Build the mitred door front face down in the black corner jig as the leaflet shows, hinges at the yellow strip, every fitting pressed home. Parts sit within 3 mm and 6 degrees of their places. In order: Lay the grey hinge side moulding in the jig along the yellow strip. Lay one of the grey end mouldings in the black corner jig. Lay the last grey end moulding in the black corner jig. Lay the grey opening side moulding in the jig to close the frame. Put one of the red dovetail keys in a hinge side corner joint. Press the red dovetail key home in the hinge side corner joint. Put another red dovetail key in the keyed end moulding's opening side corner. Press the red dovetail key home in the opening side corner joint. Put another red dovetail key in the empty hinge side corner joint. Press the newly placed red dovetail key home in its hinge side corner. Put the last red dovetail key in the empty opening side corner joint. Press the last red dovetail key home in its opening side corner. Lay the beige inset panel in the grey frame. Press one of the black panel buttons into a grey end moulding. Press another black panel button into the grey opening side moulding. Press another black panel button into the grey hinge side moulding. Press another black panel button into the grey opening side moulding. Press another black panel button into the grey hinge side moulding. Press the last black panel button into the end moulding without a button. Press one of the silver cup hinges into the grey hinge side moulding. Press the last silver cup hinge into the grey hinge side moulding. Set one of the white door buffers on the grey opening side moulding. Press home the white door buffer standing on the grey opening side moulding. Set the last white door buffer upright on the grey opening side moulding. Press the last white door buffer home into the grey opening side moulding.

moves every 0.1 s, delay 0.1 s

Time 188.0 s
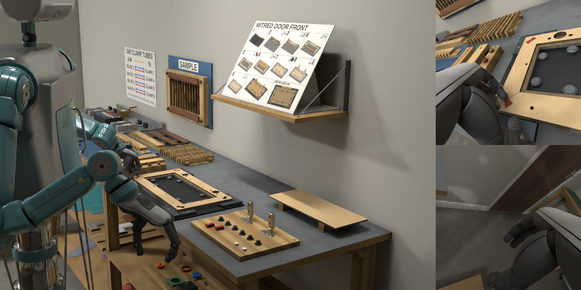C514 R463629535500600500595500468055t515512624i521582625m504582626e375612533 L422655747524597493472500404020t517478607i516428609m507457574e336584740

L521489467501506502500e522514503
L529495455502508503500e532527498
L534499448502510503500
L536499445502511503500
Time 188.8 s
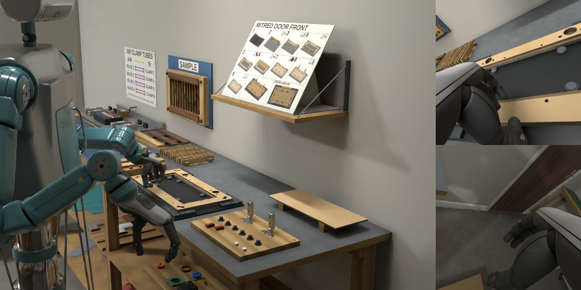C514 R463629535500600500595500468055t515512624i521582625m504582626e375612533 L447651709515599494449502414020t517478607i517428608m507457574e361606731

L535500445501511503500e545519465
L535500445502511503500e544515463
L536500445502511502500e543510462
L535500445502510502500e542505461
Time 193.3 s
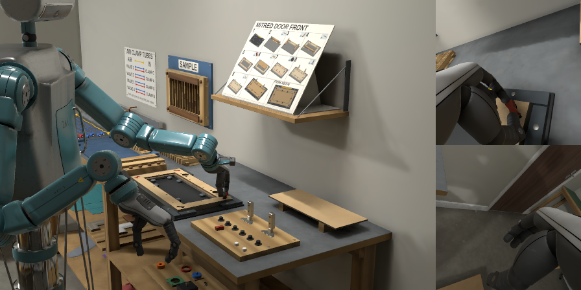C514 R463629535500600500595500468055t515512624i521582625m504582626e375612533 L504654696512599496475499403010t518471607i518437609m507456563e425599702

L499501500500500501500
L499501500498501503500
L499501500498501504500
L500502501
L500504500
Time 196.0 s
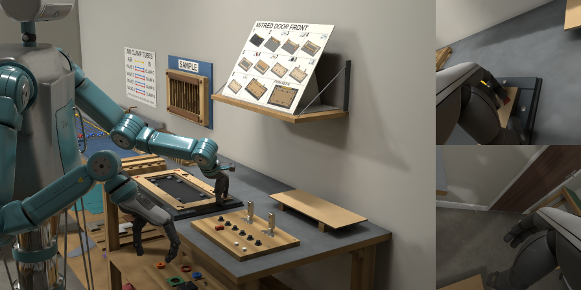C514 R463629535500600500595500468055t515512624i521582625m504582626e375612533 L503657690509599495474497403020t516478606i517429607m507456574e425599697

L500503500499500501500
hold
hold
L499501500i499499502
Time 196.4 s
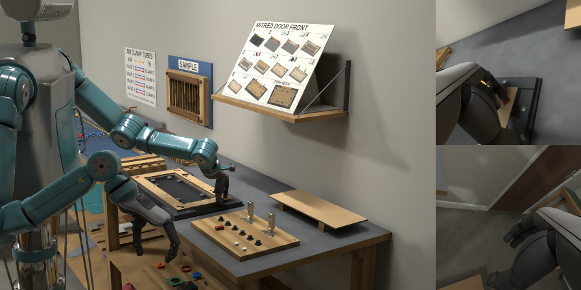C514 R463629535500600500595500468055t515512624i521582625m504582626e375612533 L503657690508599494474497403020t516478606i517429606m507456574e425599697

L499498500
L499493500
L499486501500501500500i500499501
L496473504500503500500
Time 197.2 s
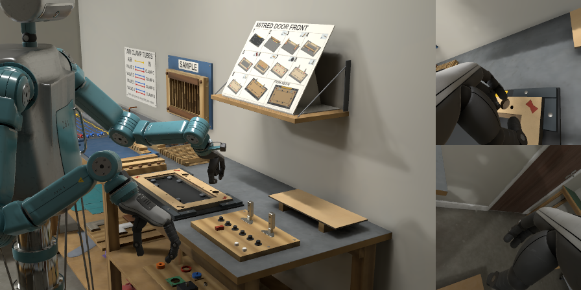C514 R463629535500600500595500468055t515512624i521582625m504582626e375612533 L497639694507600494462498408020t516478606i517428608m507456574e422599708

L467450526502520502500e478488550
L467450526502520502500e478483548
L467449526502520502500
L467448526502520502500
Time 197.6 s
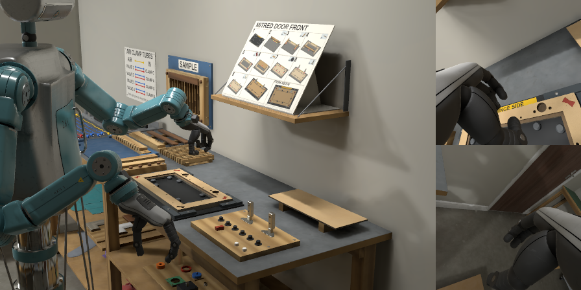C514 R463629535500600500595500468055t515512624i521582625m504582626e375612533 L483618705505600496437500422021t516478606i517428608m507456574e412595729

L468448526502520502500e477469542
L468449527502519502500e474452549
L468450526502519502500e468440549
L470454524501518502500e464443539
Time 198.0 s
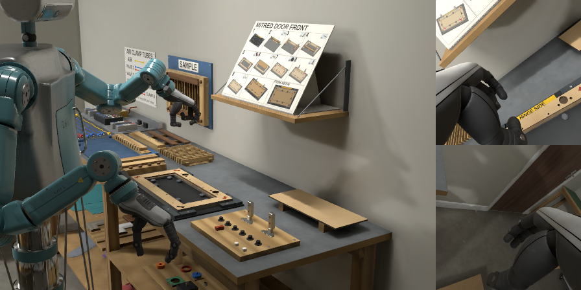C514 R463629535500600500595500468055t515512624i521582625m504582626e375612533 L470597716502600499418501443021t516478606i517428608m507456574e402581748

L474459520500515502500e463450528
L480468516500512502500
L486476511501509501500
L493488506
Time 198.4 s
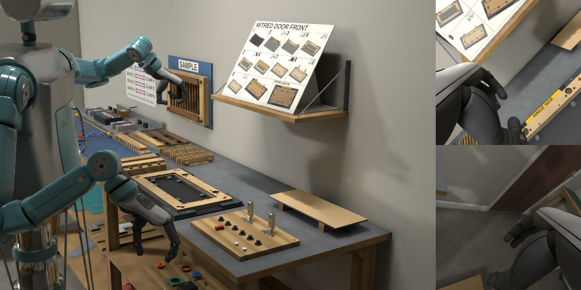C514 R463629535500600500595500468055t515512624i521582625m504582626e375612533 L459581724500600500408500461021t516478606i517428608m507456574e387560761

L498495502500502500500
hold
hold
hold
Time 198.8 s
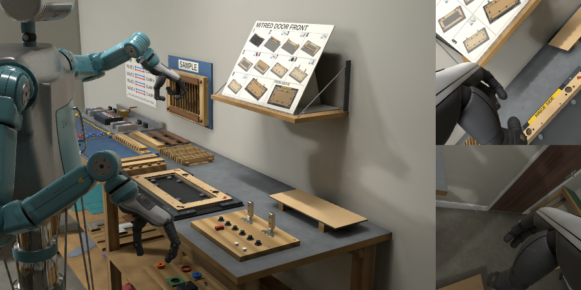C514 R463629535500600500595500468055t515512624i521582625m504582626e374612533 L458579725500600500407500464021t516478606i517428608m507456574e383554762

Rt500499500i500501500m500499499
Rt500494501i499507501m500488496
Rt500486501i497516501m501470479
Rt500480499i495519499m502465461
Rt500482497i495516497m502475456
Rt500489498m501489470
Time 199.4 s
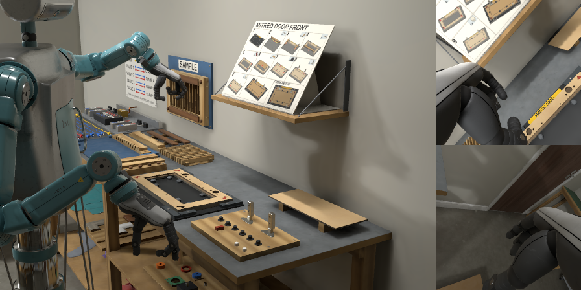C514 R463629535500600500595500468061t515499625i518597626m505554606e375612533 L458579725500600500407500464021t516478606i517428608m507456574e383554762

hold
Rm500499495
Ri500501500
hold
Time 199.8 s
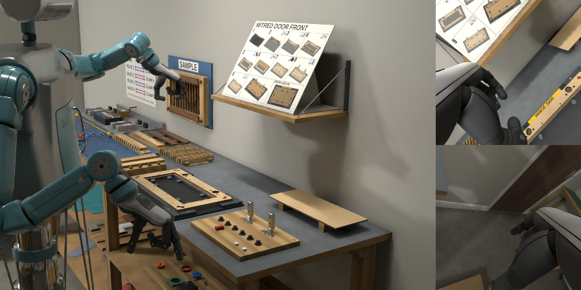C514 R463629535500600500595500468071t515488623i515605624m506543575e375612533 L458579725500600500407500464021t516478606i517428608m507456574e383554762

R502502507500499500500t500509501i500488502
R507504519500496500500t500515501i500486501
R513507532500493500500t500515499i500489501
R517510544500490500500t500512494i500491495
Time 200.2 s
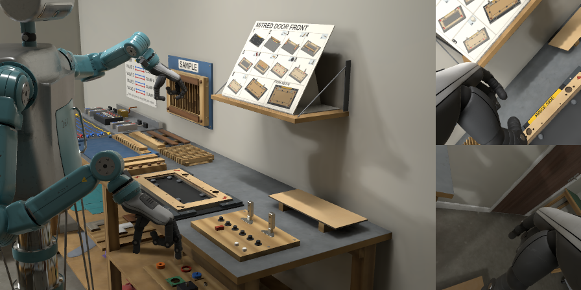C514 R465630540500600500596500471055t515499624i515593625m506543574e376612534 L458579725500600500407500463021t516478606i517428608m507456574e383554762

R519512551500489500500t500511487i500489487
R521512554500488500500t501511484i501487483
R521512555500487500500t501509488i501490487
R521512555501487500500i501491494
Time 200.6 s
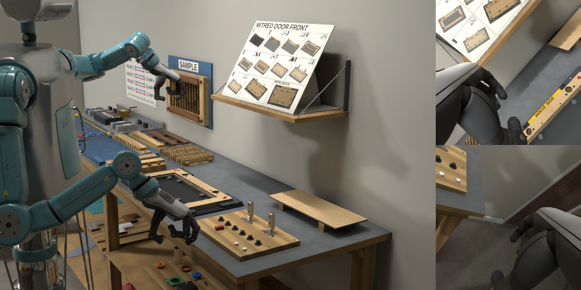C514 R473635561500600500599500487032t516514611i516579611m506543574e384615541 L458579725500600500407500463021t516478606i517428608m507456574e383554762

R521512555501488499500t500503497i500497498
R521512555500488499500t501505499i501496500
R521513556500488500500t500504499i500498499e526499523
R521512556501488500500t500509498i501492497m500500497e531494514
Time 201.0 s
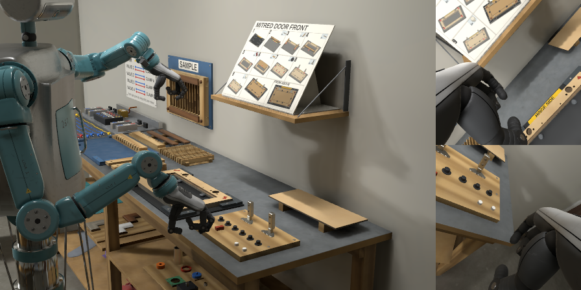C514 R481640585500600499600500505024t517519607i517573608m506543574e394616552 L458579725500600500407500463021t516478606i517428608m507456574e383554762

R521512555501487499500t500502500i500499500m501500500e535489507
R521512554501487499500t500503499i500495499m500500499e538484505
R521513554501488500500t500496501i499503502m500500502e540481508
R521512553501489500500t500498501e535483520
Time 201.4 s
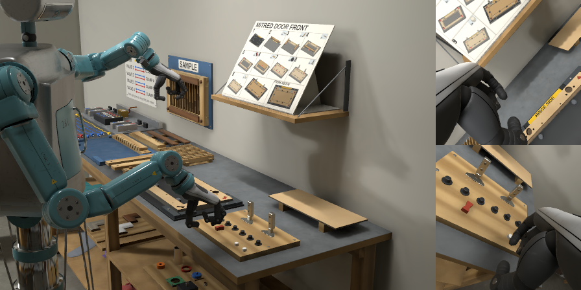C514 R490646608500600499597500524017t516524606i517569607m506543573e409612557 L458579725500600500407500463021t516478606i517428608m507456574e383554762

R519511549501489500500m500500501e527486529
R516510545501490500500i500501500
R513511534501492500500
R508513522501495500500
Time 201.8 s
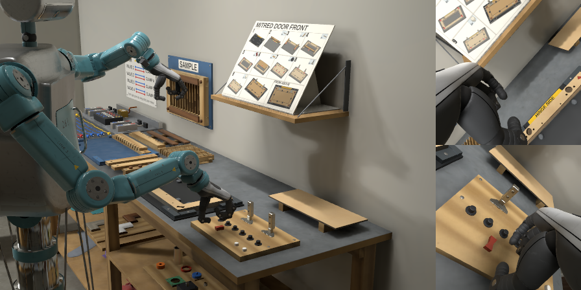C514 R498650628499600499592501538020t516522607i517571608m506543575e422605568 L458579725500600500407500463021t516478606i517428608m507456574e383554762

R504512510
R501507504
R500502501501500499500
R500500500
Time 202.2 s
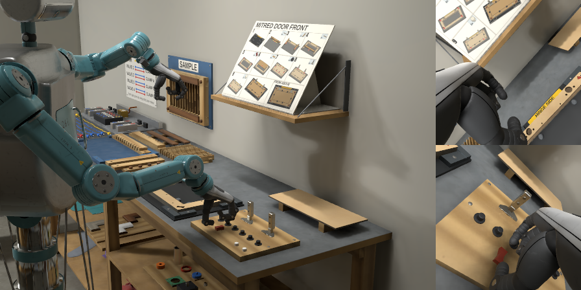C514 R500654632500600500591501541020t516522607i517571608m506543575e424603573 L458579725500600500407500464021t516478606i517428608m507456574e383554762

hold
R500501499t500503499i500497500
R500507499t501505499i501495500
R501512499t501505500
R501509500i501495500
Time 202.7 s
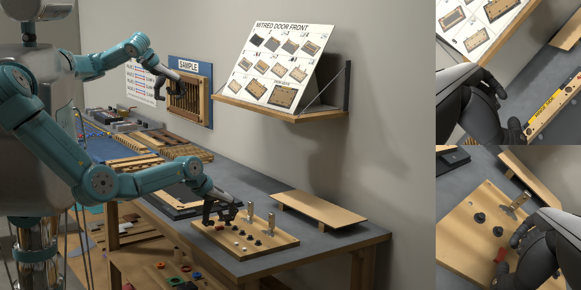C514 R500655632500600500591500541017t517524606i517569608m506543575e423604573 L458579725500600500407500464021t516478606i517428608m507456574e383554762

Ri500495500
Rt500502500i500495500
Rt500502500i500495500
Rt500499500i500499500
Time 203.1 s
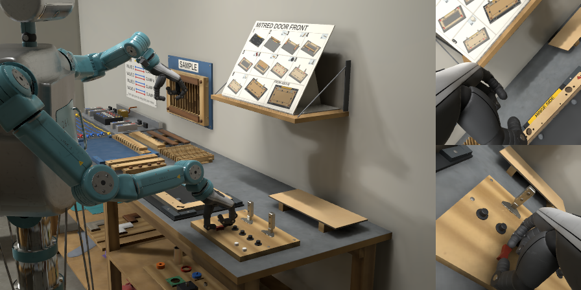C514 R500658632500600500591500541011t517527607i518563608m506543574e423604574 L458579725500600500407500463021t516478606i517428608m507456574e383554762

Rt500501499i500498499m500500499
Rt500503498i500497498m500500497
R499496500t501505498i501496498
R500489500i501495498m500500497
R500483500t500504498m500500497
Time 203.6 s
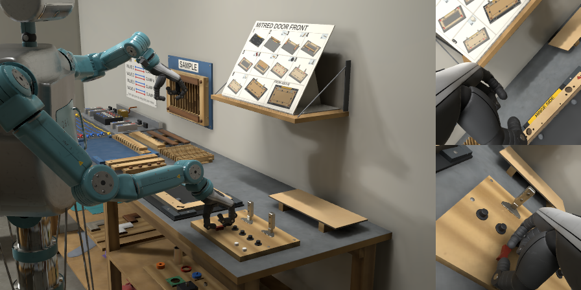C514 R500657632500600500591500541010t518528607i518563608m506543572e423604574 L458579725500600500407500464021t516478606i517428608m507456574e383554762

R500481500t500505498i501494497m500500497
R500485499i501493497m500500497
hold
R501498500m500500497
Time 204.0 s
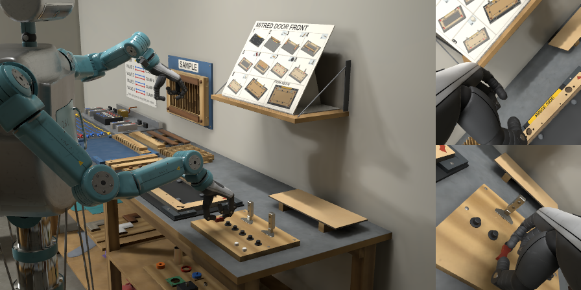C514 R500650632500600500591500541010t518529607i518563608m506543569e424603572 L458579725500600500407500464021t516478606i517428608m507456574e383554762

hold
hold
Rt499505497m500500497
B501500505
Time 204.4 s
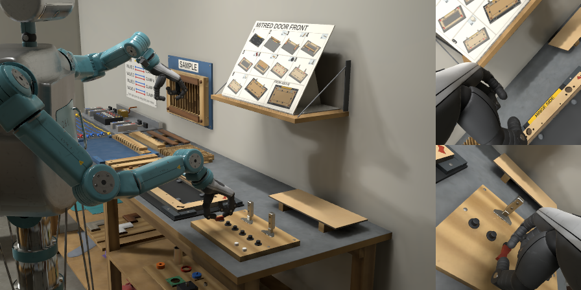C514 R500650632500600500591500541010t518529607i518563608m506543566e424603572 L458579725500600500407500464021t516478606i517428608m507456574e383554762

B502500514
Rm500501499 B503500523
B504501532
B505501541
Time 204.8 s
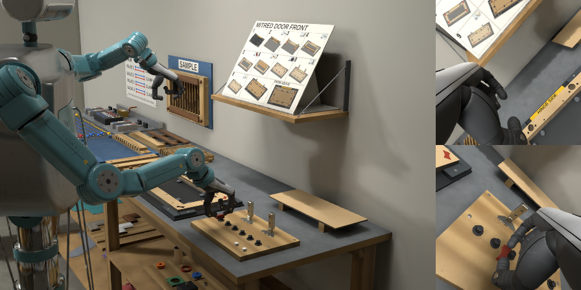C514 R500650637500600500590500544010t518529607i518563608m506544563e427603575 L455579729500600500408500460021t516478606i517428608m507456574e379554763

B506501549
B506500556
B507500562
B508501568
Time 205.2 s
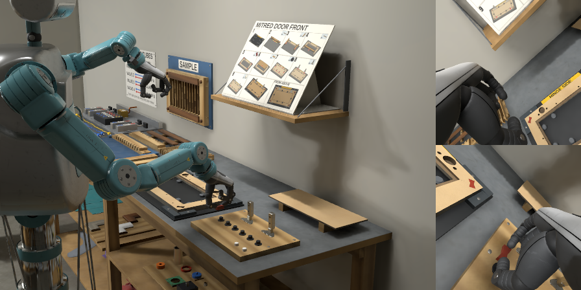C514 R500650657500600500582500557010t518529607i518563608m506544563e437603585 L442579741500600500415500447021t516478606i517428608m507456574e361554764

B509502572
L500501501 B510501576
B510501578
B509501579
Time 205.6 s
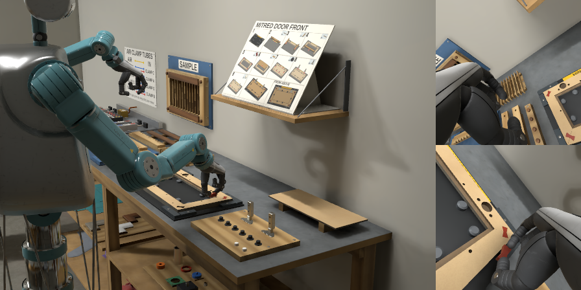C514 R494650687500600500568500574010t518529607i518563608m506544563e448603602 L419579756500600500429500430021t516478606i517428608m507456574e335554761

B509501579
B509501578
B509502576
B509502572
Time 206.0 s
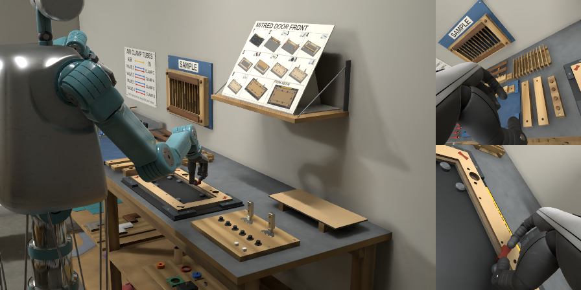C514 R480650717500600500548500588010t518529607i518563608m506544563e456603624 L390579766500600500448500415021t516478606i517428608m507456574e308554750

B509501568
B508500562
B507500555
B506501548
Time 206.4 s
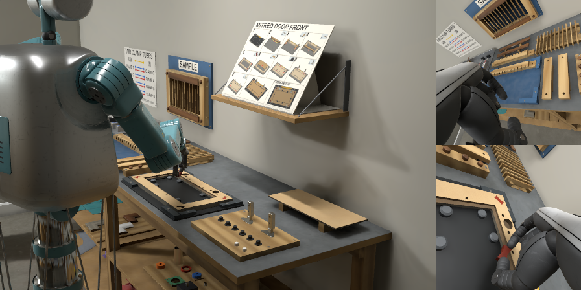C514 R462650740500600500528500596010t518529607i518563608m506544563e458603644 L364579769500600500467500406021t516478606i517428608m507456574e287554736

B505501541
B503500532
B502500522
B502500513
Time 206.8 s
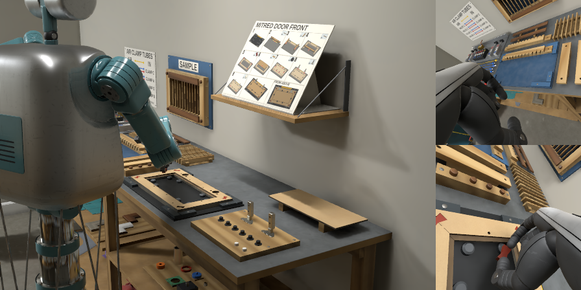C514 R449650752500600500516500599010t518529607i518563608m506544563e458603656 L348579768500600500480500402021t516478606i517428608m507456574e276554725

hold
hold
hold
hold
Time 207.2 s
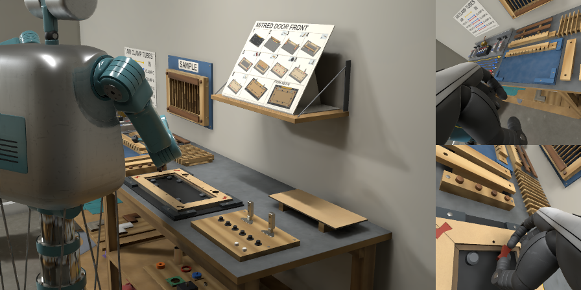C514 R447650754500600500514500599010t518529607i518563608m506544563e457603658 L346579768500600500482500402021t516478606i517428608m507456574e274554724

hold
R500500500
hold
hold
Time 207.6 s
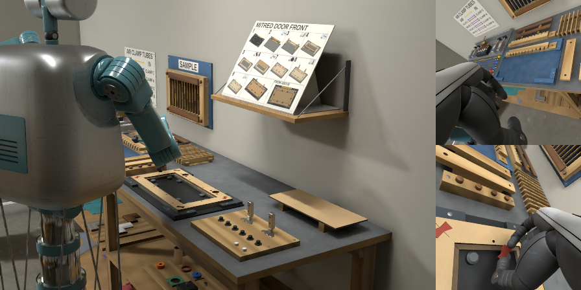C514 R447649754500600500514500599010t518529607i518563608m506544563e457603658 L346579768500600500482500402021t516478606i517428608m507456574e274554724

R504495486500493501500
R508490471500484501500
R513487456500477502500
R514486448499472503500
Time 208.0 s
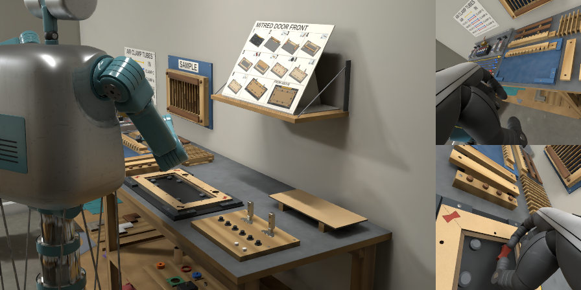C514 R449647746499600500499500600010t518529607i518563608m506544563e463605653 L346579768500600500482500402021t516478606i517428608m507456574e274554724

R515490444499470503500
R515495443499469503500
R515498443498469503500
R515499443498469503500
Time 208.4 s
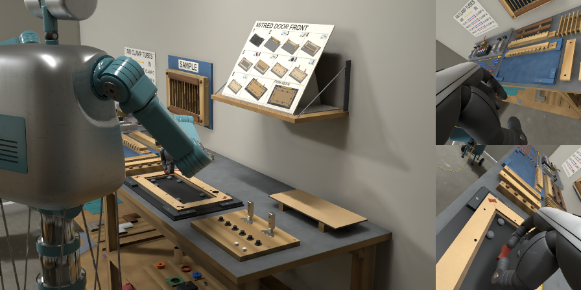C514 R455643723496600498458500591010t518529607i518563608m506544563e479603635 L346579768500600500482500402021t516478606i517428608m507456574e274554724

R516500444497470503500
R516501443497470503500
R515505443497469503500
R514510444497469502500
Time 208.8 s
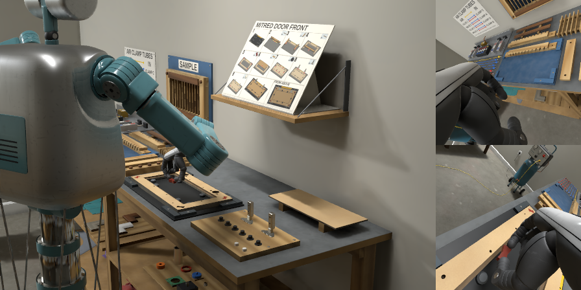C514 R462643699495600494424500565010t518529607i518563608m506544563e491597620 L346579768500600500482500402021t516478606i517428608m507456574e274554724

R513515449497472502500
R512518455497476501500
R509520467498482501500
R505519481498489501500
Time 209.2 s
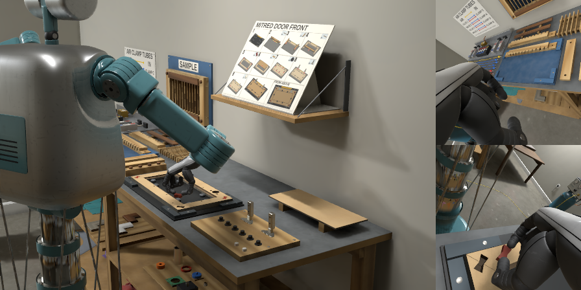C514 R467650679496599489405500532010t518529607i518563608m506544563e495592611 L346579768500600500482500402021t516478606i517428608m507456574e274554724

R502512492
R500504497
hold
R500500500
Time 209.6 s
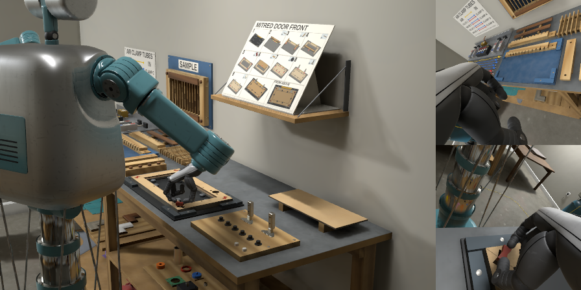C514 R468654675496599487403500526010t518529607i518563608m506544563e494593610 L346579768500600500482500402021t516478606i517428608m507456574e274554724

hold
R501501501498498499500
R502501501493496499500
R502502501492497499500
R500502501495498500500
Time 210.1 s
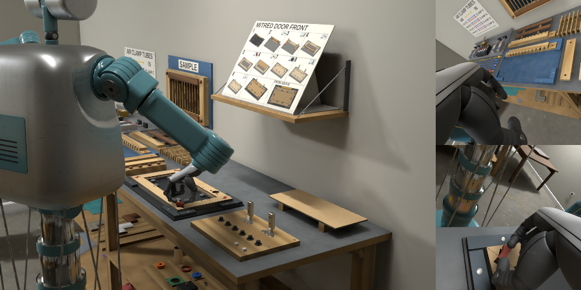C514 R468654675497598483403502523010t518529607i518563608m506544563e494593612 L346579768500600500482500402021t516478606i517428608m507456574e274554724

R500503500
R500505500500500500500
R500506500
R500505500
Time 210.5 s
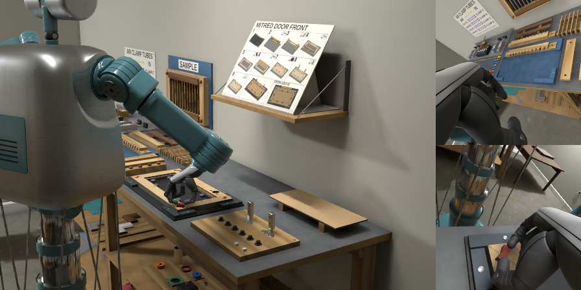C514 R469656675498598479402503522010t518529607i518563608m506544563e494594615 L346579768500600500482500402021t516478606i517428608m507456574e274554724

R500503500
hold
hold
hold
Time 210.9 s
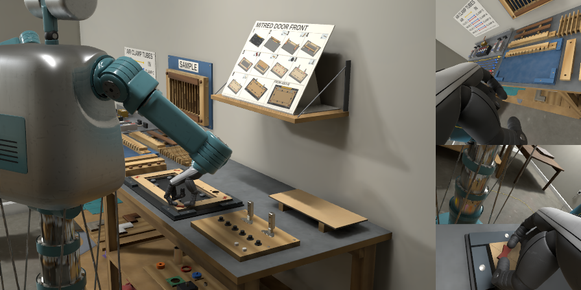C514 R468657675498598479402503522010t518529607i518563608m506544563e493594615 L346579768500600500482500402021t516478606i517428608m507456574e274554724

Rt499502499i501496498
R500499500t499500500i500499500
Rt500499500i500501500
R500498500t500498500i500502500
R500496500t500497500i499503500
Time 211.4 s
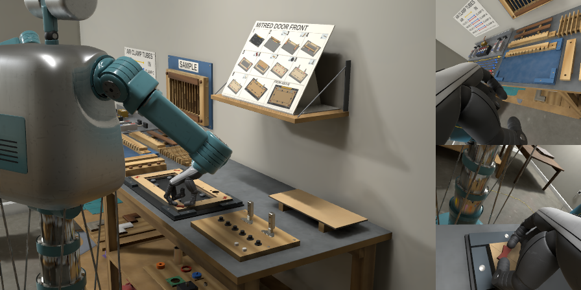C514 R468657675498598479402503522011t517528607i518563608m506544563e493594615 L346579768500600500482500402021t516478606i517428608m507456574e274554724

R501494500t499494500i499508500m500499504
R504495499m500500506
R507497497t499497499i499505499m500500507
R513499494t500499499i500502499m500500506
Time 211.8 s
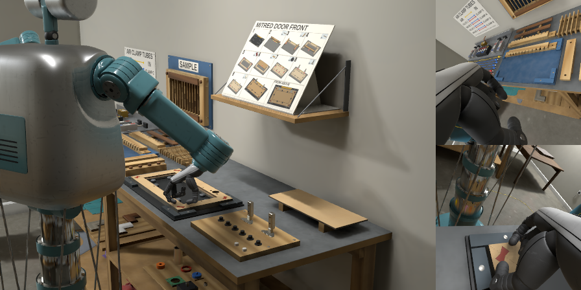C514 R469655675498598479402503522020t517522607i517571608m506544567e494594615 L346579768500600500482500402021t516478606i517428608m507456574e274554724

R517502492m500500505
R512508495m500500504
R504512498
R500509500
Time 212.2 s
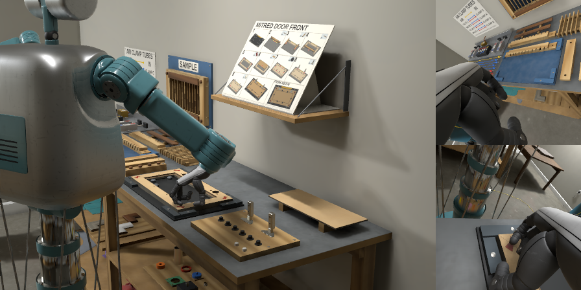C514 R475657673498598479402502522021t517522606i517572607m506544573e495592613 L346579768500600500482500402021t516478606i517428608m507456574e274554724

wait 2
Ri499501502
hold
R500501500
R500500500i499501502
